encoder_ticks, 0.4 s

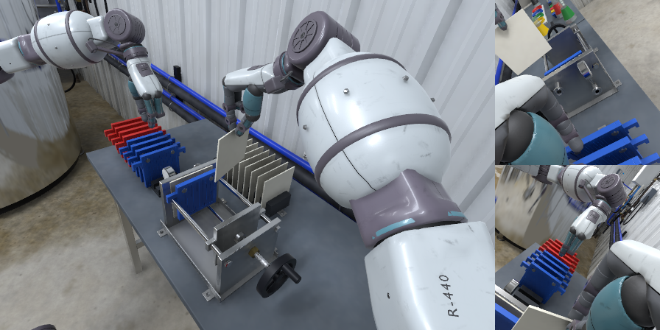R joints 132 46 -75 102 126 -68 -38, 680 -43 316, 1 20 -98, -6 98 20, 0, tips 22 47 153, 25 65 155, 9 56 79. L joints 117 69 -64 113 115 -82 -41, 615 282 208, 0 7 -100, -7 100 7, 7, tips 21 -38 153, 23 -77 155, 8 -54 93. Torso joints 279. Base. Camera 323 -443 605, 57 57 -59, 74 -66 9
3550,2574,1195,3208,3478,1278,1620,0,22,47,153,25,65,155,9,56,79,3376,2838,1315,3336,3360,1120,1581,7,21,-38,153,23,-77,155,8,-54,93,279,0,0,2048

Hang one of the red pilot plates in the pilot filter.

3543,2627,1210,3307,3518,1294,1616,0,23,58,150,27,55,151,9,56,79,3323,2921,1311,3295,3421,1159,1445,7,21,-38,153,23,-78,155,8,-54,93,278,0,0,2048
